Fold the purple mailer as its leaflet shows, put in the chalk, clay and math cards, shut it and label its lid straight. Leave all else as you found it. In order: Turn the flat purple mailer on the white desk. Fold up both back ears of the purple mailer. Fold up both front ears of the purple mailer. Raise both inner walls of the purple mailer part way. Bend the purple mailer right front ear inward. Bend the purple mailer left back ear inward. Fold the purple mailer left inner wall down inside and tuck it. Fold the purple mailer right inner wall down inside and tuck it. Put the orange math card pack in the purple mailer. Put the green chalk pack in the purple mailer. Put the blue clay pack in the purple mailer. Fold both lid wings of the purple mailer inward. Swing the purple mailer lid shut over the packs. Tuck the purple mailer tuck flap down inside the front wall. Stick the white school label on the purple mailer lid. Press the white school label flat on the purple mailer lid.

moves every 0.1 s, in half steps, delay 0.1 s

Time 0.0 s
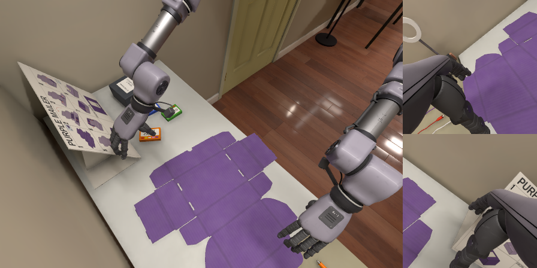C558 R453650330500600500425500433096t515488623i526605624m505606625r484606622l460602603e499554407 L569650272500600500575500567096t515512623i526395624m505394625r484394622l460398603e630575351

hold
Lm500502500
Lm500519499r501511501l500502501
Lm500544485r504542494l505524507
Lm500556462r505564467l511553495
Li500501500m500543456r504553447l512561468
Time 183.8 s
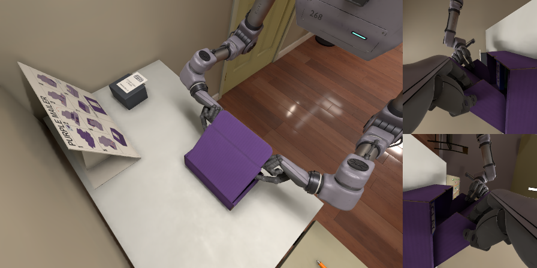C558 R511654345481544412590473467000t515541621i521555624m505555623r488543556l472540551e550638453 L548654307412544485529527408000t515459621i521445624m505445623r488457556l472460551e655640343

R513552513475496525500 L514550510474502528500
R510554511476496527500t501510497m500497499 L513554508475502525500t500490497
R506542506482498521500t501505498i500494497m500499499 L508540506481502519500t500495498i500506497m500501499
R500520500t501500500i500501500m500500499 L500518500t501500499i500499500m500501499
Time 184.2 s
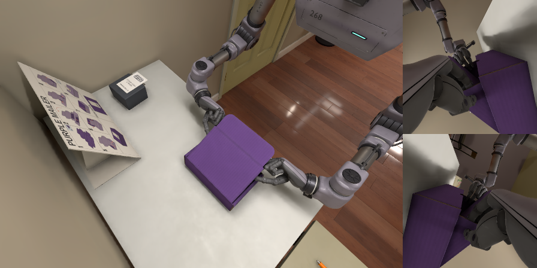C558 R513664348476522406595486472000t514542621i521555624m505556624r488543556l472540551e553636458 L551664309405523480524515404000t514459622i521445624m505444624r488457556l472460551e661638346

R495508498t501499500m500501500 L497506497t501501499m500500499
R492504496i500501500 L496502493i500499500
R492502494t500498500m500501500 L496500493t500501500i500499500m500499500
Rt500499500m500499500 L497500492
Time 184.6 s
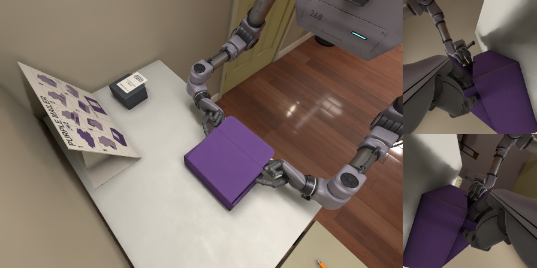C558 R512665348476520405595487473002t514541621i521557624m505558624r488543556l472540551e553636458 L551666308404521480523514404002t515460621i521443624m505443623r488457556l472460551e661638345

R499496504501500497500t500496500i500503500m500503499 L504498499501500497500t500505501i500496500m500496500
R510490516502500495500t500490501i501509500m500509500r500499503l500499503 L515490507503500497500t500512502i501489501m500490501r500502504l500501504
R520488529506500494500t501486502i501514500m500514500r500499505l501498505 L528488520506500494500t500514502i501485500m500486500r500503506l501502505
R530490538508500493500t501488503i501512501m500512501r500499505l501498506 L539488527508500493500t500511502i501489501m500490501r500502507l501502507
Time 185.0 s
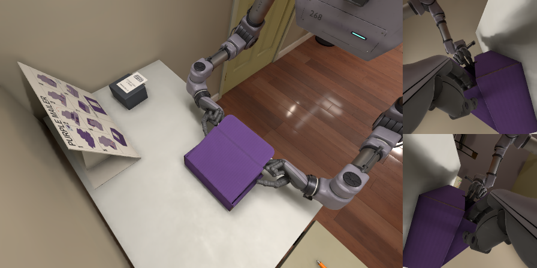C558 R513664350476523406595485472014t514534622i522563624m505564624r488542557l472539553e552636459 L553664309405523480524515404016t515467623i522436625m505436624r488458557l472461552e663638345

R523494530504500494500t501492502i501506501m500505501r500499506l500499505 L531492523507500496500t500507501i500496500m500496501r500501506
R510498511501500497500t500496501i500501501m500500501r500499505 Lr500500505l500500504
R500498500r500499505l500500502 L500498500500500500500i500501500l500500502
Rt500499500i500499500
